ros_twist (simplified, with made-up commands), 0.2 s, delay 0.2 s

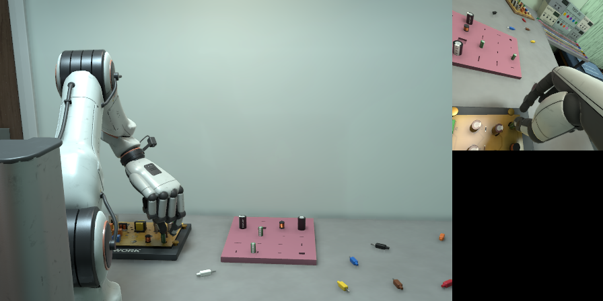R 653 6 74, 2 0 -100, -48 -88 0, 0, tips 30 50 176, 30 84 178, 8 57 91, -14 53 83, -30 54 77. Base. Camera -658 -344 593, 96 14 -23, 13 -99 -3

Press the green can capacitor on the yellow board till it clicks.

twist: {linear: {x: -0.001, y: 0.002, z: -0.009}, angular: {x: 0.00, y: 0.00, z: 0.00}}
gripper: {position: 0.010}
thumb: {thumb_x: 0.001, thumb_y: -0.028, thumb_z: 0.005}
index: {index_x: 0.000, index_y: 0.000, index_z: 0.000}
middle: {middle_x: 0.000, middle_y: 0.000, middle_z: 0.000}
ring: {ring_x: 0.000, ring_y: 0.000, ring_z: 0.000}
little: {little_x: 0.000, little_y: 0.000, little_z: 0.000}
cmd_vel: {linear: {x: 0.000, y: 0.000}, angular: {z: 0.00}}
